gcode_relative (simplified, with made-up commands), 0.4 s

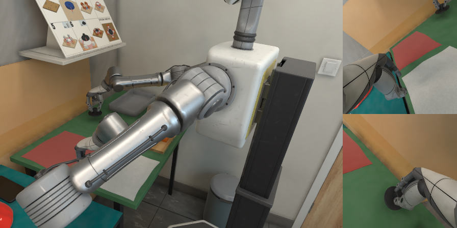R 791 -87 68, 1 0 -100, 91 41 1, 13, tips 16 35 134, 27 65 136, 7 64 135, -11 46 60. L 452 265 82, 0 -1 -100, -99 -16 1, 23, tips 14 -24 134, 16 -78 135, 7 -47 80, -11 -44 71. Base. Camera -118 771 696, 40 -79 -46, -86 -50 10

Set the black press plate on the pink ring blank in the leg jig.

T1 G91 G1 X-68.1 Y-8.1 Z10.2 A0.0 B0.0 C0.0 S0.0
T1 M100 (thumb) 0.0 1.0 0.0
T2 G91 G1 X-0.1 Y-0.3 Z0.2 A0.0 B0.0 C0.0 S22.5
